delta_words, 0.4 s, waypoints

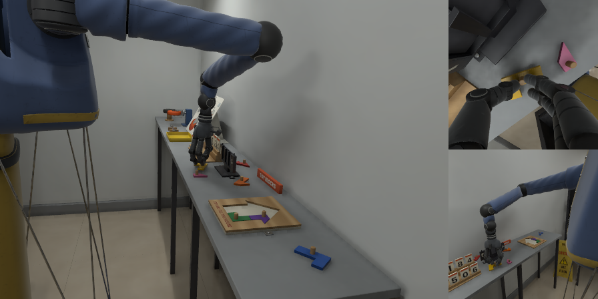R -79 428 1459, -5 100 1, -52 -2 -85, 10, tips 0 -17 176, 15 10 177, -15 20 178. Base. Camera 1321, 1 25 97, 100 -5 0

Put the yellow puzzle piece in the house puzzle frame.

R left 1 up 48 tipaway 0 close 10t500504499i500495498m500500500 B500500500
